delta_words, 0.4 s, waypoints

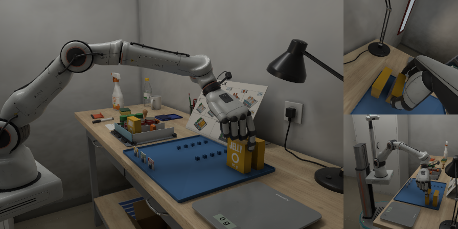R 228 316 900, 18 98 11, 49 0 -87, 53, tips 22 16 177, 22 119 178, 9 62 100, -14 57 89, -30 56 80. Base. Camera 423, 0 23 97, 100 2 0

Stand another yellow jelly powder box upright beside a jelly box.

R left 20 up 68 away 20 tipaway 0 close 15t500513499i501487499m500500493r500501493l500501495 B500500500
